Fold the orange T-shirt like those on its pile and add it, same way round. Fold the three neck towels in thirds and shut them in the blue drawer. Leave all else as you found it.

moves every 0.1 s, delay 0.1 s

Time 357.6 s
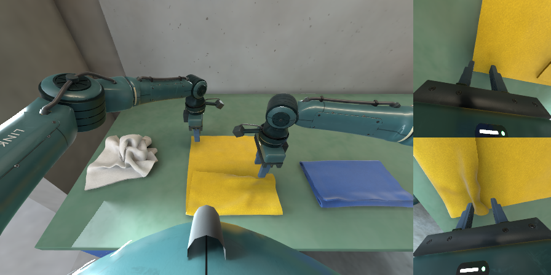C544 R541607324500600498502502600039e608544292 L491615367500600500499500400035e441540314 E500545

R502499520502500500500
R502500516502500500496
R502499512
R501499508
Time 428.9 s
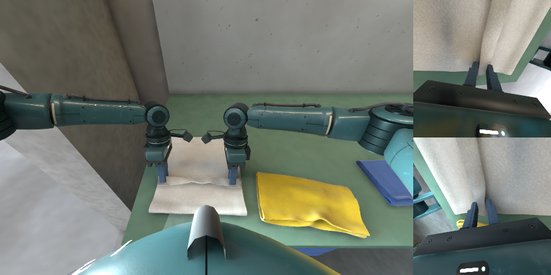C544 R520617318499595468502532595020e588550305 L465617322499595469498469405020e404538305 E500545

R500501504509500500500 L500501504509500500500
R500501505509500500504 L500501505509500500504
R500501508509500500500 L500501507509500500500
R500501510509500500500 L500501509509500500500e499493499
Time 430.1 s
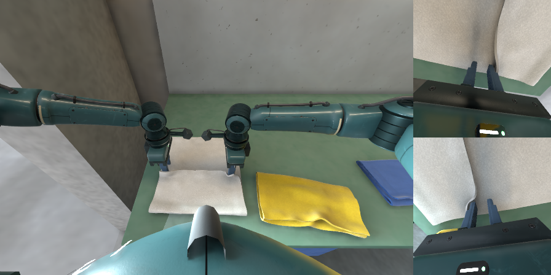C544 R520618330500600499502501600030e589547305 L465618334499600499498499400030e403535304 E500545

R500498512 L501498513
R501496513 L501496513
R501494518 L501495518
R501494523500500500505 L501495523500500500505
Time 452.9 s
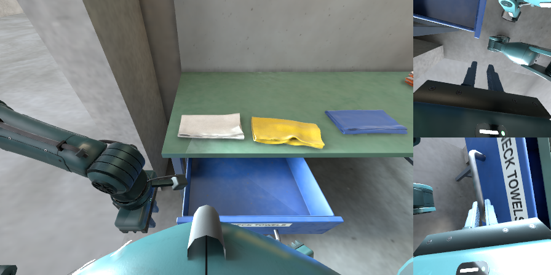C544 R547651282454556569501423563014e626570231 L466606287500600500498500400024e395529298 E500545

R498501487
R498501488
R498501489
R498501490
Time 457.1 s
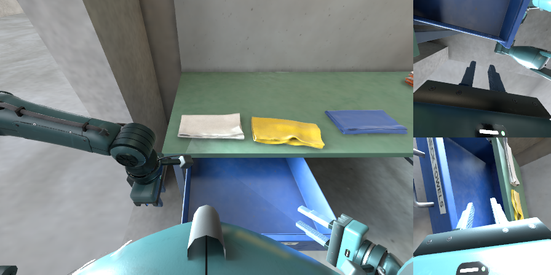C544 R562617292449546572500416554038e633532237 L468607302500600502498502400029e396529299 E500545

R498495529489504497504 L503501523502501500505
R495496522490503498500 L503501520
R494497518492502499500 L503501516e505497503
R495499516493502498500 L503501514
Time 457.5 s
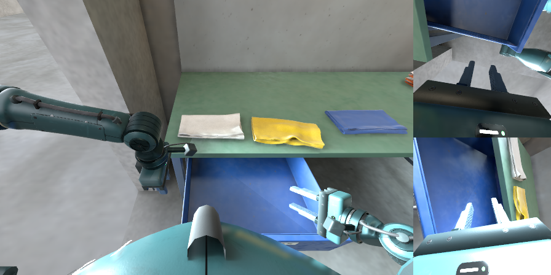C544 R561615304453558567500424565042e633532238 L470607311500600503498503400034e398530301 E500545

R494499514493502498500 L502500515501500500500
R493499513494502499500 L501500515
R494499514494502498500 L502501513
R495499513494502498500 L502501513501501500500
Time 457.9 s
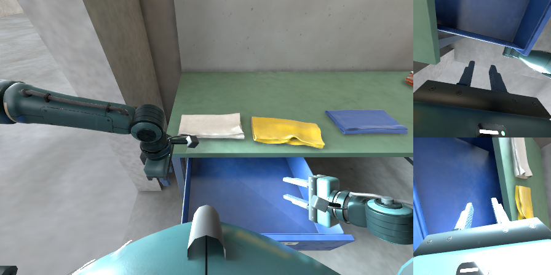C544 R558614310456564563500430572042e633536239 L471607317500600504498504400034e400529302 E500545

R494499512494502499504 L502500513501501500505
R491498516492503498500 L503501517
R487498523489503498500 L504502524501500500500
R483497526487502497500 L504502528
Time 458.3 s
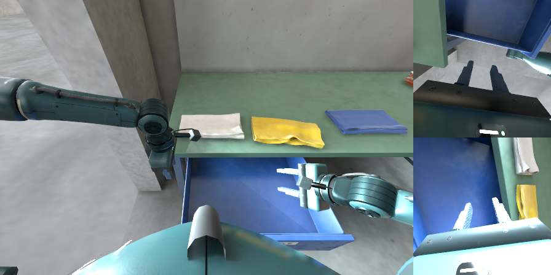C544 R555613319461574556501440580046e630560238 L472608326500600505497505400039e403530304 E500545

R482496527487502495505 L504501529502500500504
R483495527488503493500 L504501529e513500507
R484495528489503492500 L504501528501501500500
R484495529489503492500 L504501528501501500500
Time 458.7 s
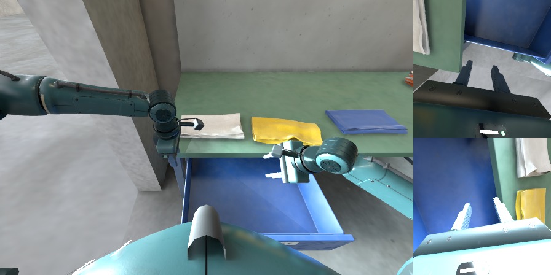C544 R548612332471586542500455590051e617580258 L474608338500600507496507400043e408531307 E500545

R484496528489504493500 L504502528502501500505
R485496528490504493500 L504501527
R485497528490504492504 L504501527502500500500
R485498529491503493500 L504501527
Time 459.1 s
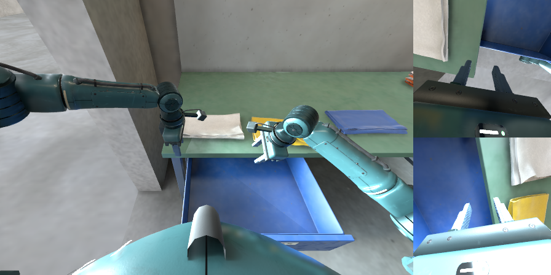C544 R542610343481593531500469595051e606583274 L476609349500600508495508400048e412533309 E500545

R485499529493503494500 L504501528
R486500529494503494500 L504501528502501500500e517502506
R486500531495503494500 L504502527
R488500529496503495500 L504501525
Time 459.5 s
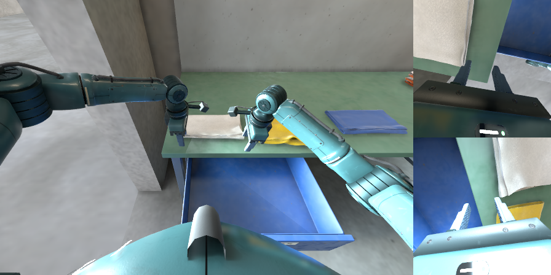C544 R535610356491598520502480598055e591580291 L478609361500599510494510401048e419535311 E500545

R489500526496503496500 L504501523501500500500
R491501522497503496500 L503501519502500501500
R493501518498502497500 L502501515502500501507
R495501514498501498500 L502500512
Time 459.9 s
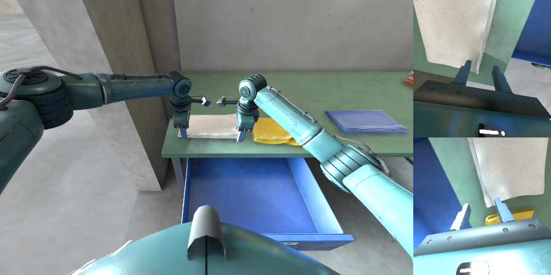C544 R531610366498599514505486599055e578574300 L480610370500599511494511401048e427537313 E500545

R496501510498501498500 L502500509
R497500506 L501500505
hold
hold
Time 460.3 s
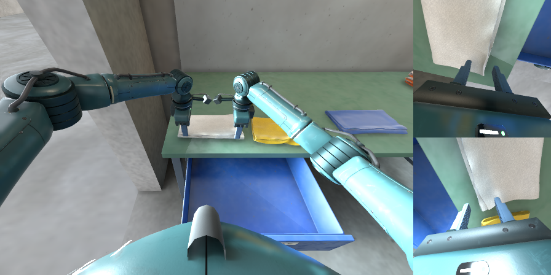C544 R530611370501599512506488599055e572571304 L480610373500599512494512401055e430538314 E500545

L500500500
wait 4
L500500501
hold
hold
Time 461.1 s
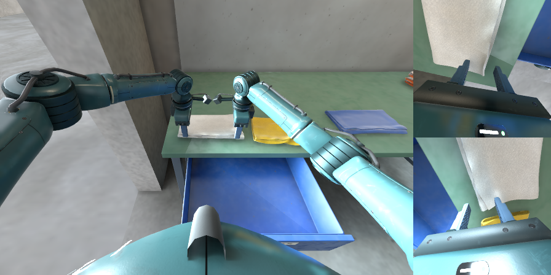C544 R530611370501599512506488599055e572571304 L480610374500599512494512401055e430538314 E500545

R500501500 L500501500
R500504501 L500504500
R500507501 L500507500
R500511501 L500512499
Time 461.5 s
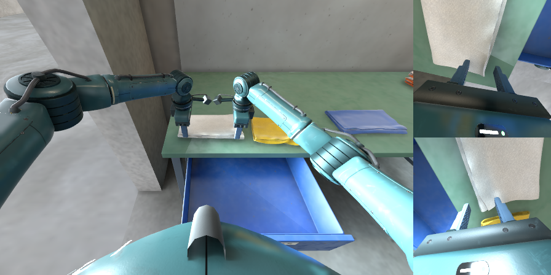C544 R530612371501599512506488599055e572571304 L480611374500599512494512401055e430539314 E500545

R501515501 L500515499500501499500
R501515501500500501500 L500514499
R500511501 L500511500
R500508501 L500508500
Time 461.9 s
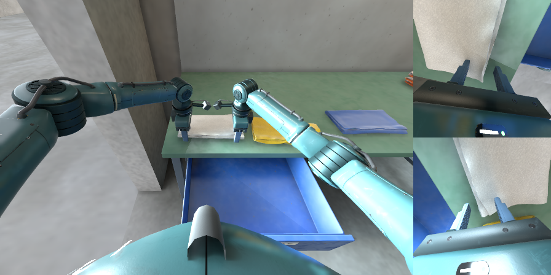C544 R530618371500599512506488599055e572573303 L480617373501599512493512401055e430543314 E500545

R500506500 L500506500
R500503500 L500503500
hold
hold
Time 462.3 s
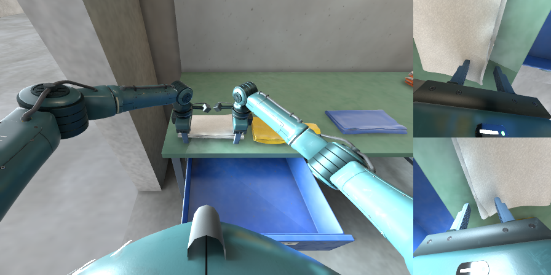C544 R530619371500599512506488599055e571574303 L480619373501599512493512401055e431544314 E500545

R500501500 L500501500
R500502500 L500502500
hold
R500502501 L500502500
R500502501 L500502500
R500502500 L500502500
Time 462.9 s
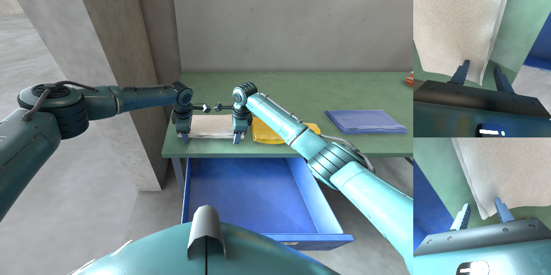C544 R530620371500599512506488599055e571574303 L480619373501599512493512401055e431544314 E500545

R500502500500500500494 L500502500500500500494
R500503500
hold
hold
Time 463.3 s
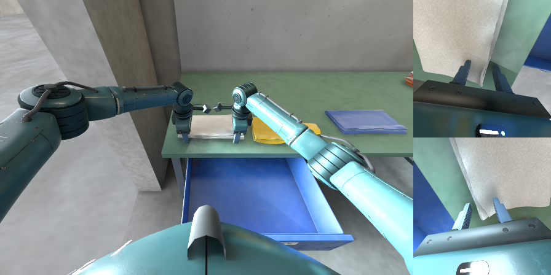C544 R530620372500599513506487599049e571574302 L480620373501599513493513401049e431544314 E500545

R500503500499500500494 L500502500499500500494
hold
hold
L500503500
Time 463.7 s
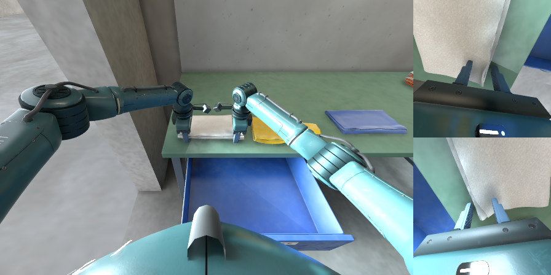C544 R530620372500599513506487599043e571574303 L480620374501599513493513401043e431544314 E500545

R500503499499500500494 L500503500499500500493
hold
hold
hold
R501503499499500500493 L500503499499500501494
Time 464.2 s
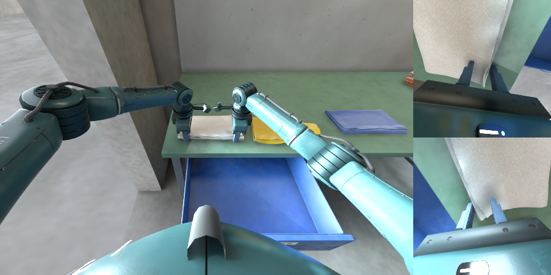C544 R530620372500599513506487599037e571574303 L480620374501599513494513401036e431545314 E500545

hold
L500503499499500500497
R501504499
R501504499499501500492 L499504499499500500495
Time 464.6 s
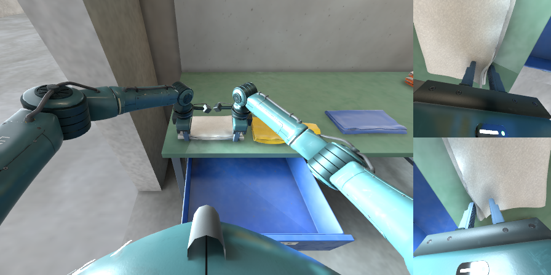C544 R530620372500599513506487599031e571574303 L481620374501599513494513401028e431545314 E500545

hold
hold
L500503499
R500504499499500499493 L500503499499500500492
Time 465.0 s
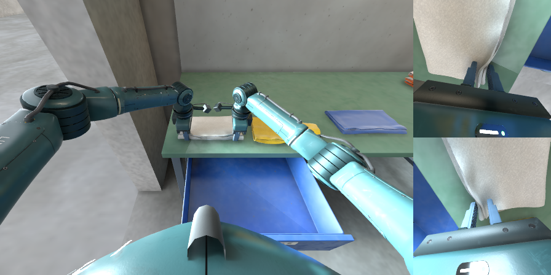C544 R530620372500599513507487599024e571574303 L481620374501599513494513401024e431545314 E500545

L499504499
L499504500500500500491
hold
R501504500499500500491 L499504500499500500494
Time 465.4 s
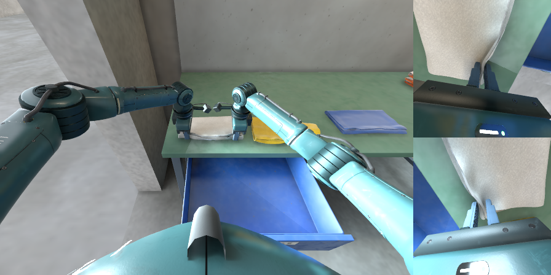C544 R530620372500599513507487599018e571574303 L481619374501599513494513401011e431544314 E500545

R501504500499500500491 L499504500499500500494
R501504500499500500494
R500504500499500500494 L498504501
hold
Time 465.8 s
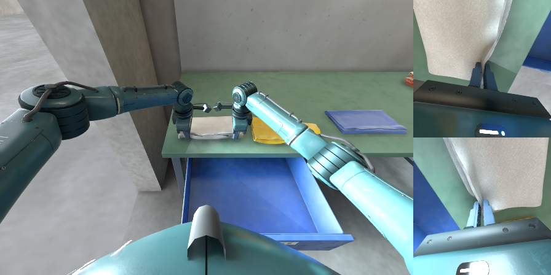C544 R530619372500599513507487599008e571574303 L481619374501599513494513401007e431544314 E500545

R500505499
hold
L498504500
R500504499
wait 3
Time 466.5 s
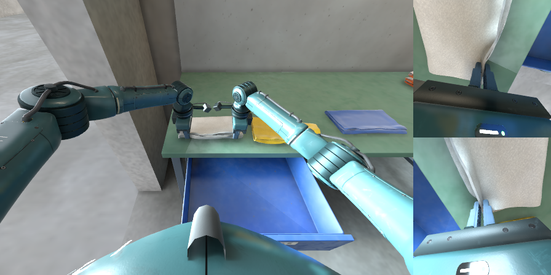C544 R530619372500599513507487599007e571574303 L481619374501599512494513401007e431544314 E500545

R501502500 L498501502500500501500
R501499502500499500500 L498498503
R500495504 L498494504501499501500
R500490505501499499500 L499490505
R500484506 L499485506502499500500
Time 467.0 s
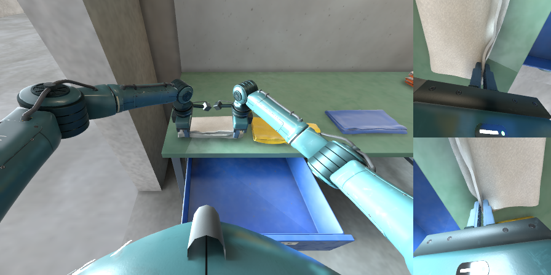C544 R530618372500599513506487599007e571573303 L480617374500599513494513401006e431543314 E500545

R500480506502498500500 L500480506503499500500
R500476505502498500500 L500475505502498500500
R501473503 L501473503502498500500
R502472502501499500500 L502472502
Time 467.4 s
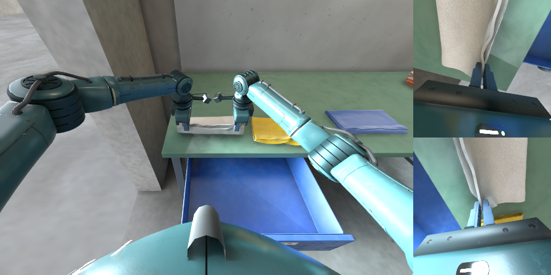C544 R530609375500599516504484599007e571569305 L480609376500599516496516401006e430539314 E500545

R503472501 L503472500e501482500
R505473501 L504472500
R505473501 L506473500
R506473500500499500500 L508474500
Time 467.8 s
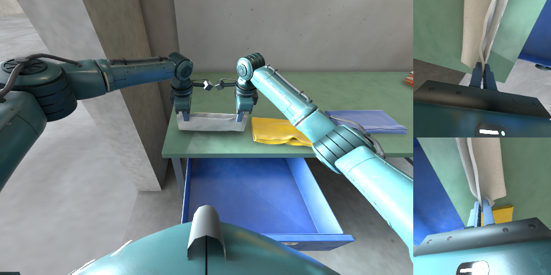C544 R532596375500599516503484599007e572563307 L482596377500599517497517402006e430531313 E500545

R509474499 L510474499
R514479496 L513479495500499501500
R518484491499499500500e519492498 L518484490499499501500
R520488486e525492496 L520489485499499500500
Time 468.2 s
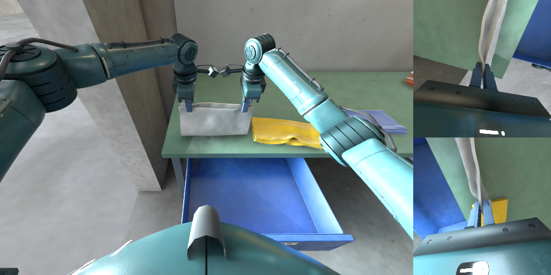C544 R536586374500599516502484599007e577559307 L487585375499599517497517401006e434527313 E500545

R520491483e528494493 L519492481
R519494481499500500500e528494491 L519494480499499500500
R519495481e528493490 L519495480
R519496481499499500500e527493489 L519496479499500500500
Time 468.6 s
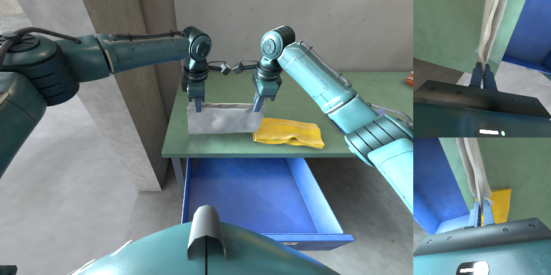C544 R545582366500599515502485599007e590556303 L495582367499599515499515401006e436524313 E500545

R518497480499499500500e526493488 L518498479
R518498480e527491486 L518499479499499500500
R518500480499500500500e526491485 L518501479
R518504479e525491484 L518504479499500500500
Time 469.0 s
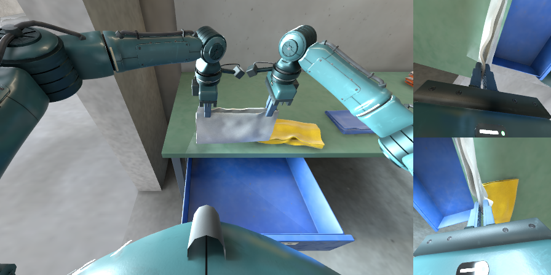C544 R553581357500599514501486599007e601553297 L503581357499599514499514401006e439523313 E500545

R517508479499500500500e525492482 L517508479
R516511479e523495481 L516512479499500499500e506500500
R515513480499500500500e520500481 L515514480
R513517483 L513516483499500500500
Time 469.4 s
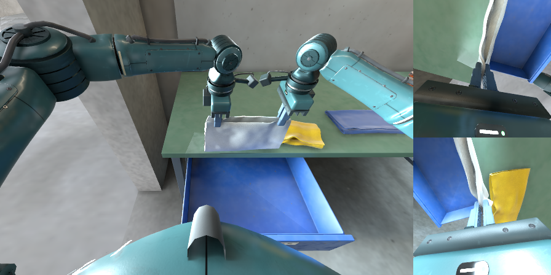C544 R560585348500599513501487599007e611551288 L510585348499599513499513401006e442523313 E500545

R512520486499499500500 L511520486
R509524491 L508524491
R505527496 L504527495
R503528499500500500500 L502528498
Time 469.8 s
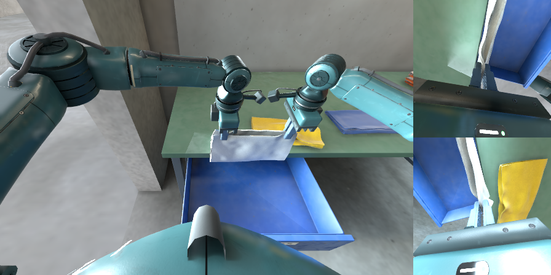C544 R564594343500599512500488599007e615554283 L515594343499599512499512401006e444528314 E500545

R502527499 L502528499
R502526499 L501526500501500500500
R501523500501500500500 L500522500
R501520500 L500520500e503506500
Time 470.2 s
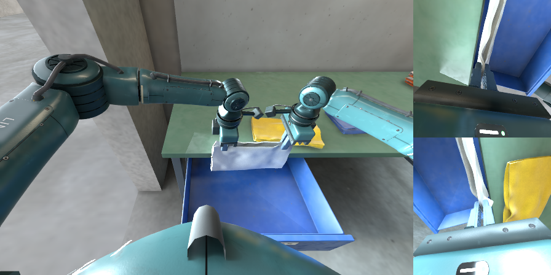C544 R565605342500599512500488599007e616557281 L515605343499599513499513401006e446533314 E500545

R501517499 L500517500e503505500
R501515499 L500514500
R500512500 L500512499
R500508500 L500509500
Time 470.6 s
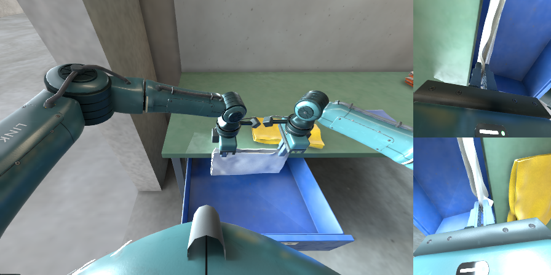C544 R565613342500599512501488599007e616560280 L515613343499599513499513401006e447536314 E500545

R500506500 L500506500
L500503500
R500501500
R500500500501500500500
